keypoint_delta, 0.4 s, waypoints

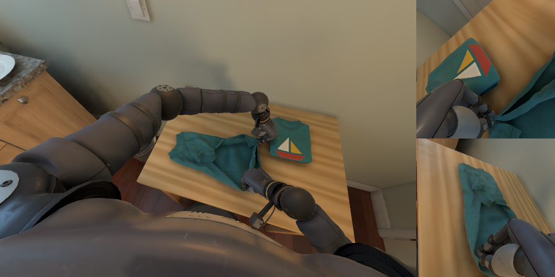R 142 591 125, -1 100 -2, -52 1 86, 0, tips 13 46 124, 22 50 126, 5 48 125, -13 46 122, -27 49 109. L 233 617 341, -17 98 5, -95 -18 25, 0, tips 15 -43 124, 22 -52 126, 3 -46 124, -13 -47 122, -28 -49 109. Camera 1430, 0 87 49, 100 0 0

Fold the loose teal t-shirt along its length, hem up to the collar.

R494502515511494465517501468t508539476i496474486m501489493r500500500l500500500 Lt506461477i495527486m502509494r500499500l500499500
